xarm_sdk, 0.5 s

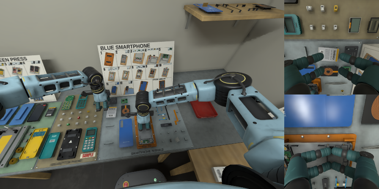R 396 -51 15, 0 0 -100, 100 -1 0, 0, tips 19 -7 108, 19 8 109, -19 6 108, -19 -7 108. L 512 157 75, 0 0 -100, 100 -2 0, 31, tips 19 23 109, 19 -24 109, -19 -24 109, -19 24 109. Base. Head -8 50. Camera 131 -10 600, 64 -8 -77, -13 -99 0
right.set_servo_cartesian([396.4, -50.6, 14.8, 180.0, 0.2, 89.2])
right.set_gripper_position(0)
right.move_thumb(18.6, -7.3, 108.4)
right.move_index(18.6, 7.6, 108.9)
right.move_middle(-18.6, 6.0, 107.9)
right.move_ring(-18.6, -6.8, 108.2)
left.set_servo_cartesian([512.4, 157.2, 74.6, -179.9, 0.1, 89.0])
left.set_gripper_position(234)
left.move_thumb(18.6, 23.2, 109.0)
left.move_index(18.6, -23.7, 109.1)
left.move_middle(-18.6, -23.7, 108.9)
left.move_ring(-18.6, 23.5, 108.7)
base.move(0.0, 0.0, 0.0)
head.move(-7.5, 50.0)

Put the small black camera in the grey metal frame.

right.set_servo_cartesian([396.3, -50.4, 14.9, 180.0, 0.1, 89.3])
right.set_gripper_position(63)
right.move_thumb(18.6, -12.3, 108.5)
right.move_index(18.6, 12.7, 109.0)
right.move_middle(-18.6, 10.5, 108.3)
right.move_ring(-18.6, -11.6, 108.2)
left.set_gripper_position(233)
left.move_thumb(18.6, 23.3, 109.0)
left.move_index(18.6, -23.7, 109.0)
left.move_middle(-18.6, -23.8, 108.8)
left.move_ring(-18.6, 23.6, 108.6)
base.move(0.1, 0.0, 0.0)
